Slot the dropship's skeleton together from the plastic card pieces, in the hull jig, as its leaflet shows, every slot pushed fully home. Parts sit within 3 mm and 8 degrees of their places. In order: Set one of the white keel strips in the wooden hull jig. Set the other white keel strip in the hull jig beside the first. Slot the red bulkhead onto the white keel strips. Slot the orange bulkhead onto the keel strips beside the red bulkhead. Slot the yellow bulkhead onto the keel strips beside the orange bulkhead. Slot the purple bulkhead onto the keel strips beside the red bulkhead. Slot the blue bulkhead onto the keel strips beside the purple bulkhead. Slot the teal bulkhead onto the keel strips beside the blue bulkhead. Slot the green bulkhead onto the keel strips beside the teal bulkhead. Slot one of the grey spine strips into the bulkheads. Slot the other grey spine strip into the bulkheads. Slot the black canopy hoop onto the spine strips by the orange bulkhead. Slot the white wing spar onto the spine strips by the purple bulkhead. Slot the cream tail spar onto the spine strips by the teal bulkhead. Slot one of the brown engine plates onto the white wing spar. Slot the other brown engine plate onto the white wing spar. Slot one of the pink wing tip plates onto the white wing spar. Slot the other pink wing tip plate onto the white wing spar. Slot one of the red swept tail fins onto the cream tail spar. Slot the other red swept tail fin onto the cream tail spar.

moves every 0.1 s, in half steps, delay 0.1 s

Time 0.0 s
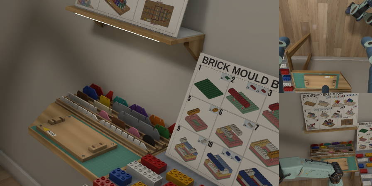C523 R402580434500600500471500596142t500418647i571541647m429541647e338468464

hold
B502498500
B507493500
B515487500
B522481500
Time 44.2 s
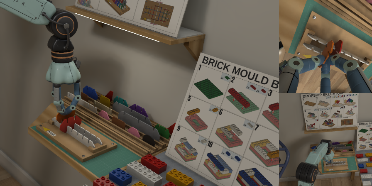C523 R456621495507600494569491428000t500490645i505503645m495503645e378528466

R500512500
R500512500
R500512500
R500510500502500499500
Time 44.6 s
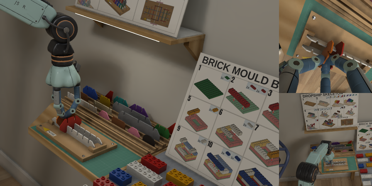C523 R456624495507600494569491428000t500490645i505503645m496503645e379528466

R500510500
R500510500
R500508500
hold
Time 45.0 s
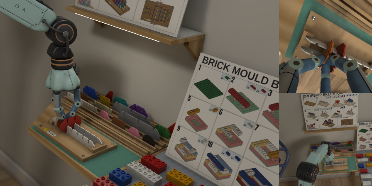C523 R456626495507600495569491428000t500490645i505503645m496503645e380528467

hold
R500502500t500518489i478488482m521488482
R500500500t500502499i497499499m502499499
Rt500498500i501501500m499501500
R500498500t500496500i503501500m497501500
R500492500t500494500i508504500m493504500
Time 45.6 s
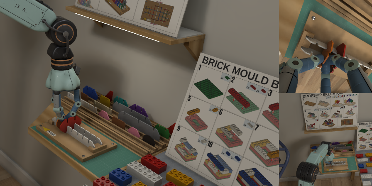C523 R456626495507600495569491428003t500487646i507504646m493504646e380528467

R500482500t500493500m493504500
R499468503i506504501m494504501
R502460503500498500500t500501501i502501501m498501501
R507474512502488499500m499500501
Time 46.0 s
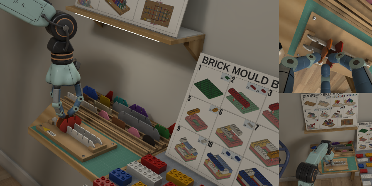C523 R456620496507600495569491428018t500481646i514508646m486508646e378527466

R513492522503478498500
R517500529504470495500
R518500531505466493500
R519500533507464492500
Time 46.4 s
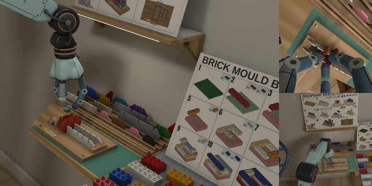C523 R459619501510599499580491441016t500484647i514508647m486508647e379528466

R520502535505466493500
R520502535505466493500
R521502536504464491500
R520502535504464491500
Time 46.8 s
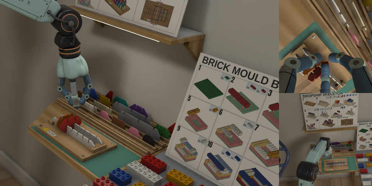C523 R464619508515599506592488464016t500484647i514508647m486508647e381529468

R520502535505464488500
R520504535505466488500
R518502536503466489500
R518502536502466487500
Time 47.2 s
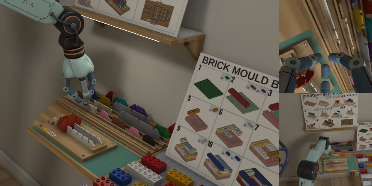C523 R468620516520597513598481489016t500484647i514508647m486508647e383530469

R520502535502466487500
R520502535502466487500
R520504535501466486500
R518502536500468484500
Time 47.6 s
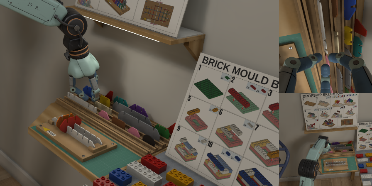C523 R473620524525595520595472514016t500484647i514508647m486508647e386532471

R518502536500468484500
R520504535500468484500
R519504533500468484500
R518502536500468484500
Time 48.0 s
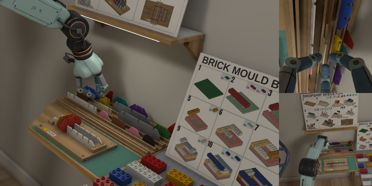C523 R477620532530592527585461536016t500484647i514508647m486508647e388534474

R518502536499468482500
R518502531498472485500
R515502526498476485500
R512502521497480488500
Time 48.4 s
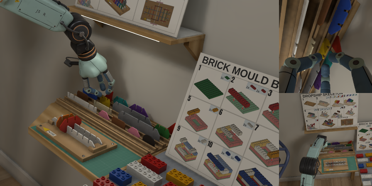C523 R481621539534588533569453554016t500484647i514508647m486508647e391536476

R508502518499484491500
R506502510498492497500
R502504503
R500504500498500501500
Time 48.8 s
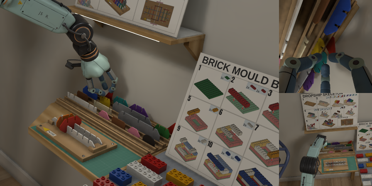C523 R483621542536587534561450562016t500484647i514508647m486508647e392537477

hold
hold
hold
R500506500498500504500
R500514500496500505500
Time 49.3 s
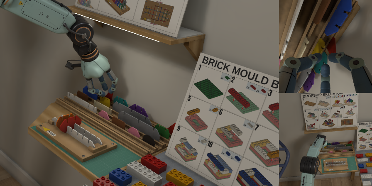C523 R483622542535587534562451562016t500484647i514508647m486508647e392537478

R500524500493498508500
R498528501492498509500
R501522502493500508500
R500514500496500505500
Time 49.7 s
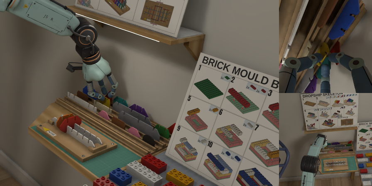C523 R482627542529591530564458565016t500484647i514508647m486508647e396541480

R500506500498500504500
hold
R500500500
Rt500506500i495497500m505498500
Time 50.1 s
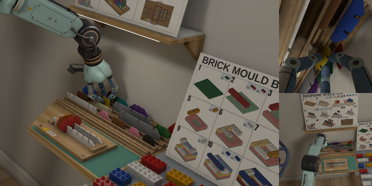C523 R483628542527592528565461565016t500484647i514508647m486508647e397542481

hold
Rt500506500i495497500m505497500
Rt500501500i499499500m505497500
Rm505496499
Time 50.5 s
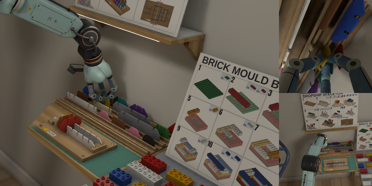C523 R482628542527592528565461565007t500488648i510506648m490506647e397541481

Rm506496499
Rt500510495i489494494m509494494
Rt500522487i474485481m523486481
Rt500532477i464479466m533480465
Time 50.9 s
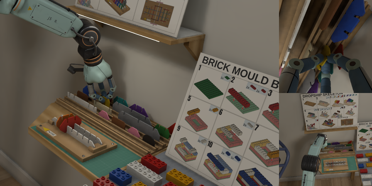C523 R482628542527592528565461565004t500488647i509505647m494504647e397541481

Rt500533475i464479462m535479461
Rm534479462
R501496502502500496500m534479463
R501492502506500494500
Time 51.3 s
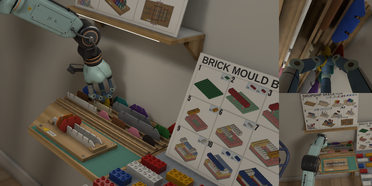C523 R482628542527592528565461565000t500491645i505504645m496504645e397541481

R500486500508500493500
R501482497509502492500
R494478490508512498500
R485476479506520506500i466480464
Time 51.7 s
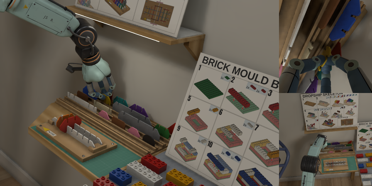C523 R482625542531589532564455563000t500491645i505504645m496504645e395539479

R482474473504526511500
R481476472502530515500
R478482471500530516500
R477492469500530516500
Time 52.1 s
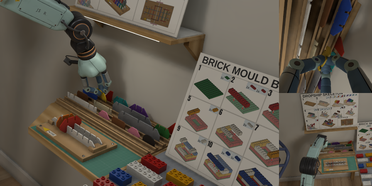C523 R479620536530591529577459548000t500491645i505504645m496504645e390535475

R477496469500532516500
R477498469500534516500
R477498469499534514500
R477498469499534514500
